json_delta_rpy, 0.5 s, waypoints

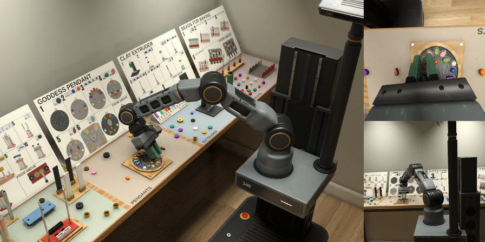R 348 -373 825, -10 57 -82, 99 17 0, 13. Base. Camera 1348 519 1879, -66 -50 -56, -60 80 0

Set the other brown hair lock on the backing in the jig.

{"arm": {"position": {"x": -40.5, "y": -14.4, "z": 24.5}, "rotation": {"roll": -0.1, "pitch": 0.0, "yaw": -3.5}, "grip": 0.28}, "base": {"forward": 0.1, "left": 0.0, "turn_left": 0.0}}
